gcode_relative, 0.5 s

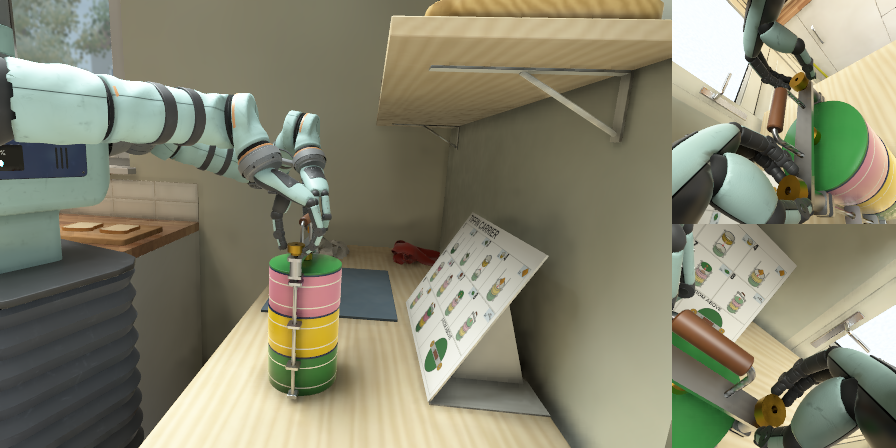R 497 125 1122, 0 0 -100, 100 5 0, 29, tips 13 19 104, 20 61 105, 5 61 105. L 454 264 1121, 0 0 -100, -79 62 0, 24, tips 14 -21 104, 21 -56 105, 5 -59 105. Base. Camera 768 -348 1259, -39 90 -19, 91 41 4

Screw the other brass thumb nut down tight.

T1 G91 G1 X-0.5 Y0.3 Z-0.1 A0.3 B0.2 C40.4 S33.0
T1 M100 (thumb) 0.0 1.2 -0.1
T2 G91 G1 X0.4 Y0.1 Z-0.5 A0.1 B0.3 C40.4 S28.2
T2 M100 (thumb) 0.0 2.5 0.2
T2 M100 (index) 0.0 -3.3 0.0
